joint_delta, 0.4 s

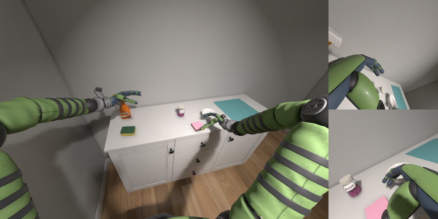R joints 33 12 -2 124 -65 -31 86, 601 -431 69, 51 60 -62, 78 -62 5, 118, tips 15 -27 141, 23 110 144, 6 110 144. L joints -10 28 -6 96 85 49 -30, 676 0 283, -18 -98 -10, -98 17 14, 118, tips 15 27 141, 23 -110 144, 6 -110 144. Torso joints 310. Camera 58 -20 638, 78 -18 -59, -22 -97 0

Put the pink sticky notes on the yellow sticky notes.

R545432481482304477679500t500500500i500500500m500500500 L500500500499500500500500
